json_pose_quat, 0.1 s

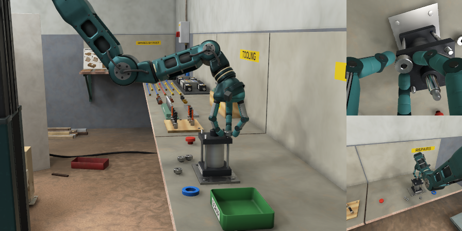R 573 -159 148, 0 0 -100, -64 77 0, 31, tips 0 -24 153, 20 12 152, -21 12 152. Base. Camera 193 -1298 433, 18 96 -20, 98 -18 -1
{"arm": {"position": [0.573, -0.159, 0.148], "rotation": [0.001, 0.341, -0.940, 0.000], "gripper": 0.031, "thumb": [0.000, -0.024, 0.153], "index": [0.020, 0.012, 0.152], "middle": [-0.021, 0.012, 0.152]}, "base": [0.000, 0.000, 0.000]}

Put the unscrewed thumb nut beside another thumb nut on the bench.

{"arm": {"position": [0.573, -0.159, 0.147], "gripper": 0.026, "thumb": [0.000, -0.019, 0.153], "index": [0.016, 0.010, 0.152], "middle": [-0.017, 0.010, 0.152]}}
